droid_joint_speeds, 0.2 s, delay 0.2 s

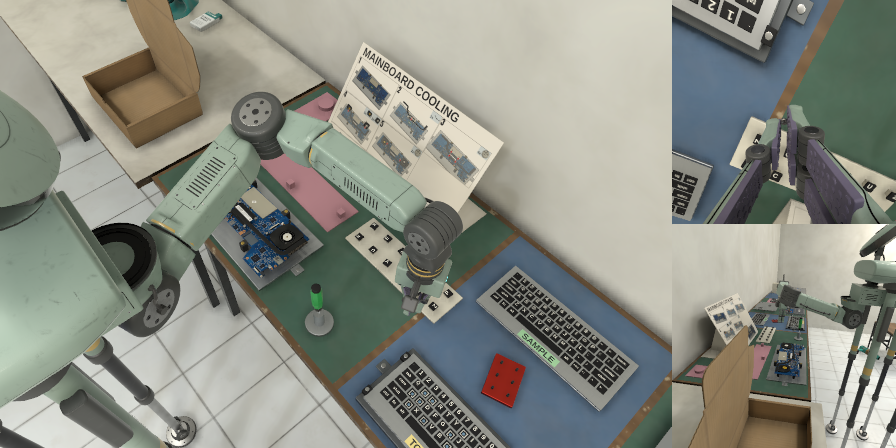R joints -21 106 88 105 75 88 69, 632 -266 86, 1 0 -100, -44 90 -1, 5. Torso joints 617. Base. Camera 223 -519 974, 38 45 -81, 77 -64 0

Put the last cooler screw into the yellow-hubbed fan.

[-0.80, 0.00, -0.14, 0.51, -0.04, -0.02, 0.28, 0.98, -0.001, 0.000, 0.000, 0.00]
